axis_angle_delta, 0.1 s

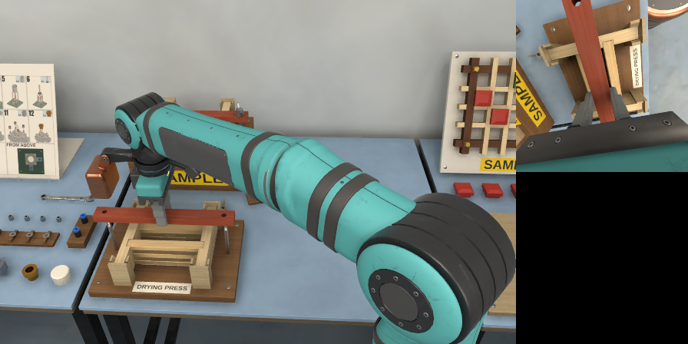R 516 366 133, 0 0 -100, -99 14 0, 29. Camera -200 213 802, 78 -5 -63, -8 -100 -2

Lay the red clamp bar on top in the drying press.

position: 0.1 0.0 -0.3; gripper: 2.1
